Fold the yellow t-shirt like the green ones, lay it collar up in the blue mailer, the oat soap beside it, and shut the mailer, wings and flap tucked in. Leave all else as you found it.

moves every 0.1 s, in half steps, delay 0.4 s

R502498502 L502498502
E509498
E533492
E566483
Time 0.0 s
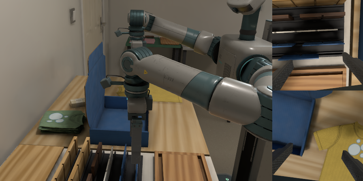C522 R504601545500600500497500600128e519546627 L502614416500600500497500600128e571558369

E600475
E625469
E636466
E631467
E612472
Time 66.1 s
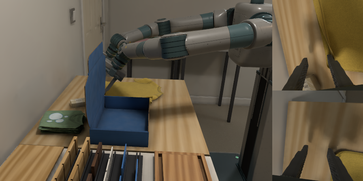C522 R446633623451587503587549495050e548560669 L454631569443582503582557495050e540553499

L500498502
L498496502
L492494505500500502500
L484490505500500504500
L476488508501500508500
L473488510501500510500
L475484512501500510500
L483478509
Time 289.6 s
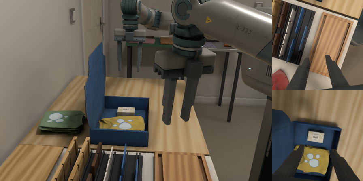C522 R496585525499600493600500493069e529540605 L525576392496599509593500538041e593531335

R505464530507500499497e505478504
R504480517
R503490508502500501497
hold
R503498499500500500497
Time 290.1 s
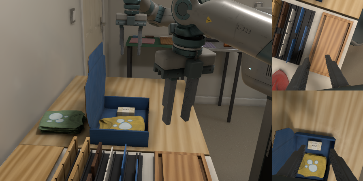C522 R497571538499600498600500493063e533535609 L525576392496599509593500538041e593531335

R503498499
R503498499500500500497
R503498497
R502498494500500500497 B500500499
R501498492500498500500 B500500497
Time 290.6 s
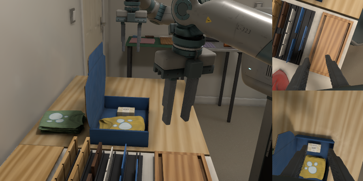C522 R498569540500600500600500494054e534533610 L525576392496599509593500538041e593531335

R499498487500498500497 B500500495
R497498481500496500500 B500500493
R494498476500496500497 B500500491
R492498471500494500500 B500500489
R491498467500494500500 B500500487
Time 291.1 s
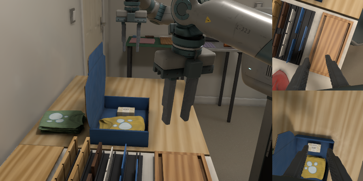C522 R498569540500600500600500493048e534533610 L525576392496599509593500537041e593531335

R489498462500492500500 B500500485
R488498457500492500500 B500500484
R487498453499492502500 B500500483
R485498449499490502500 B500500482
R484496445499490502500 B500500480
